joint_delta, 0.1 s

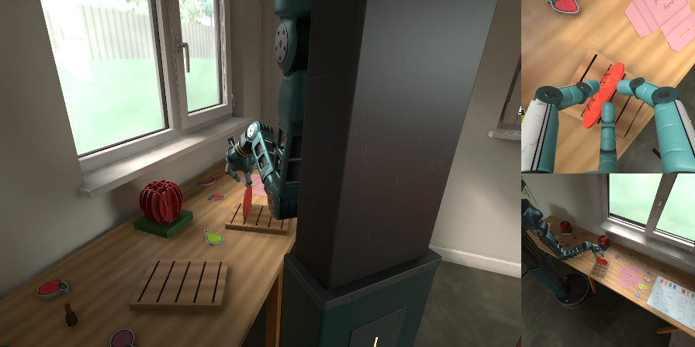R joints 8 4 116 27 -79 105, 514 -42 930, 43 -26 -86, -50 -86 1, 26, tips 0 -21 153, 18 11 152, -19 11 152. Torso joints 735. Base. Camera -399 313 1353, 84 -39 -38, -41 -91 1

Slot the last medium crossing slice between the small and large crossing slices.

R507473508484538517501t500500500i500500500m500500500 B500500500
